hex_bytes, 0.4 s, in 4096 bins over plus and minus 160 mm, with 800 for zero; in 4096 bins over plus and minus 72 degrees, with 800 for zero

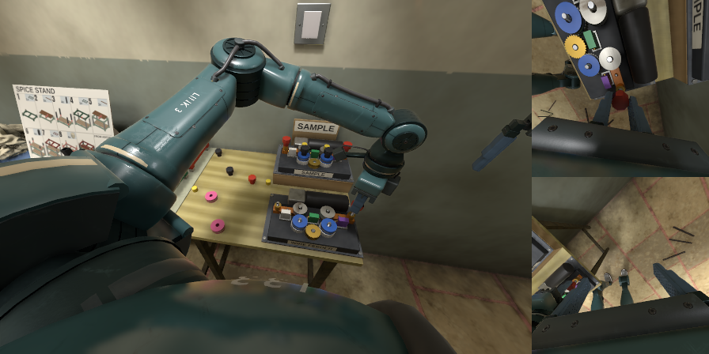R 458 216 226, 0 100 0, 81 0 -58, 110. L 238 368 282, 0 100 0, 64 0 77, 28. Base. Camera 479, 0 69 72, 100 0 0

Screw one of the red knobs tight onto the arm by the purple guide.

8008008008008008000008017FC845800800800CD0800800800
